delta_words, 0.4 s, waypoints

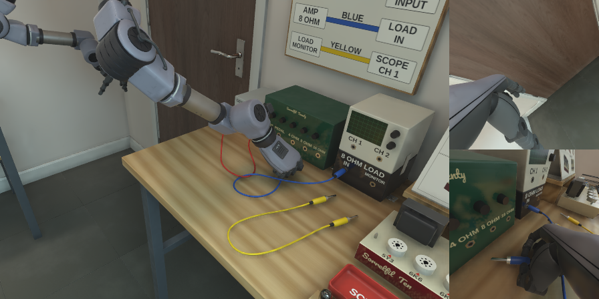R 191 540 753, 12 90 42, 83 14 -54, 2, tips 15 33 108, 22 56 109, 5 43 69, -11 40 61, -27 38 55. L -477 567 1355, -30 94 16, -68 -9 -73, 96, tips 15 12 123, 26 -105 124, 5 -106 125, -16 -106 122, -40 -102 103. Base. Camera 542, 2 54 84, 100 -3 0

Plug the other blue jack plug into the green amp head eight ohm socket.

R left 1 up 28 near 2 cw 7 close 2t501505498i500496498m500500495r500501496l500501497 L right 0 B500500500
